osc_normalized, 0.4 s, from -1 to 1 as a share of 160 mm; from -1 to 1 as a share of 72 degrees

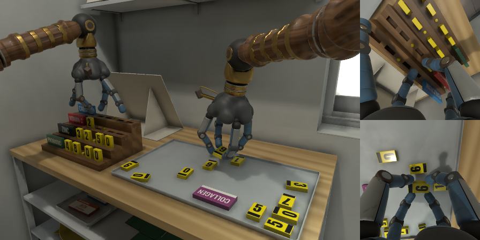R 679 -271 75, 12 17 -98, 47 -88 -10, 43, tips 0 -32 178, 31 -1 178, -2 30 178, -31 1 178. L 727 207 162, 2 -1 -100, -98 19 -3, 22, tips 0 20 179, 130 0 169, 0 -21 180, -131 0 170. Base. Camera -33 -386 377, 91 32 -28, 32 -95 -2

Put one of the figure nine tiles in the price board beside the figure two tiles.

[-0.044, 0.311, 0.178, 0.196, -0.272, 0.213, 0.71, 0.000, 0.000, 0.000, 0.000, 0.000, 0.000, 0.000, 0.000, 0.000, 0.000, 0.000, 0.000, -0.058, -0.571, 0.100, -0.250, 0.167, 0.204, 0.79, 0.000, 0.000, 0.000, 0.057, 0.000, -0.043, 0.000, 0.000, 0.000, -0.052, 0.000, -0.046, 0.000, 0.000, 0.000]
